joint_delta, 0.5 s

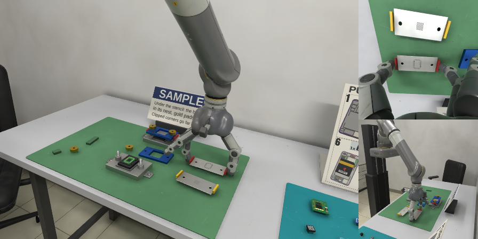R joints 44 72 25 72 -49 51 -120, 634 -316 849, 0 0 -100, -14 99 0, 110, tips 0 -71 176, 30 123 159, 0 63 178, -30 123 159. Torso joints 915. Camera 59 -571 1254, 77 49 -41, 56 -83 6

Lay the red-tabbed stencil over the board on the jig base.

R506442503575506484528484t500508500i500484511m500489500r500484511
